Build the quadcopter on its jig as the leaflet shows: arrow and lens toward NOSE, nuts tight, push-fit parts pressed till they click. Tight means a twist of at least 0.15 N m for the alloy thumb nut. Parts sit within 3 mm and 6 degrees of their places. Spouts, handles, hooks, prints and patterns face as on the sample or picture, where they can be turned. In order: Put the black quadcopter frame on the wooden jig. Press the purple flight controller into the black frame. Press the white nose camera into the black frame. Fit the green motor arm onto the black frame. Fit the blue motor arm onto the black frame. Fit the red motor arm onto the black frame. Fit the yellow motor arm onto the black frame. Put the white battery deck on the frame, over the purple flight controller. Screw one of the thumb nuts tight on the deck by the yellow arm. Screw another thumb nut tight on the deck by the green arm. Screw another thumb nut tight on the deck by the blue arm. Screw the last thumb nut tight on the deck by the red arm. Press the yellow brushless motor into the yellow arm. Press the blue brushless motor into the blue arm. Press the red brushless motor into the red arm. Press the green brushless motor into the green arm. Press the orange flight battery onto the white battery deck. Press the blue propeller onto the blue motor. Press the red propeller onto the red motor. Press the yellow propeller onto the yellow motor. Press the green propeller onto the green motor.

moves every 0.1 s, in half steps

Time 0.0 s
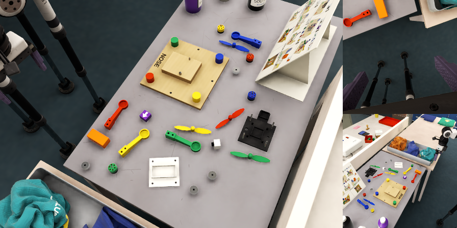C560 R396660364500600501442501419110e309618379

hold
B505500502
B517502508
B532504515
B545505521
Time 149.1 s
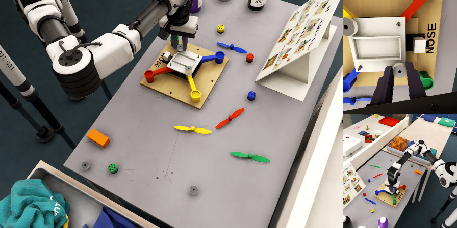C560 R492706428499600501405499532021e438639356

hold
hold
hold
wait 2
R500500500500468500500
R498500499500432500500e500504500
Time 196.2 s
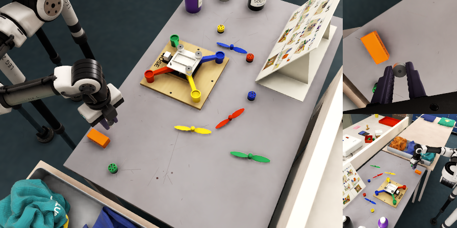C560 R443704361500600500566500575020e354657353

R575480596500432500500e603488459
R575482596502430501500e612488463
R575484596502430501500e617486470
R575486596501432498500e626488479
R576490597501436498500e631490488
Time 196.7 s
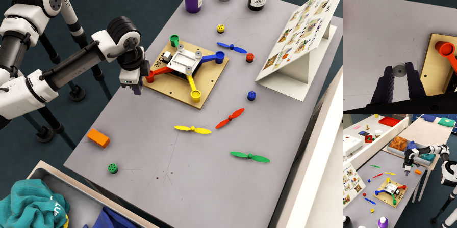C560 R463699387499600500506500600020e385653344

R575490594503438499500e632492500
R570492587500446500500
R560498581500456500500
R551504566501468498500
R542510552501476498500
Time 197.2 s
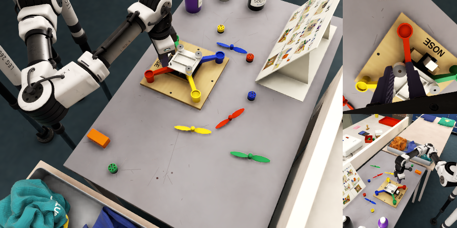C560 R480698409499600500461499592020e417652347

R525518531501486498500e541502512
R511522514
R505516504
R502506501500500500500
hold
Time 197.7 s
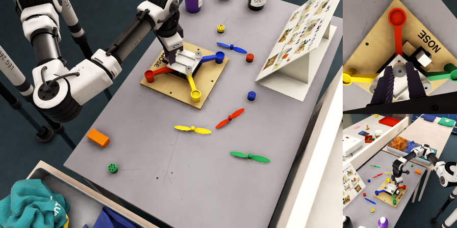C560 R484702414500600500455499589020e422653348

hold
R498502499500498500500
R498506499
R500512500
R500516500
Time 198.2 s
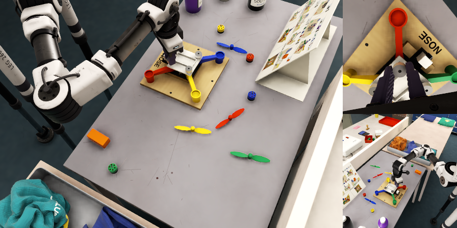C560 R484704414500600500454499589020e422654348

R500516500
R500510500
R500504500
hold
hold
R500504500502534501500
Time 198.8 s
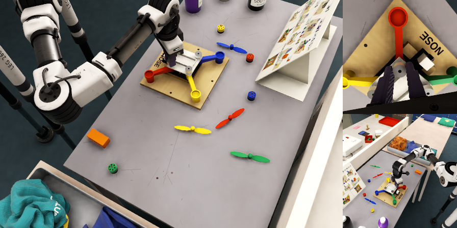C560 R484705414500600500454500589020e422655348

R500502500502570501500
R500502500500594500500e500494500
R500502500500606500500
R500502500500612500500e500494500
R500502500500614500500
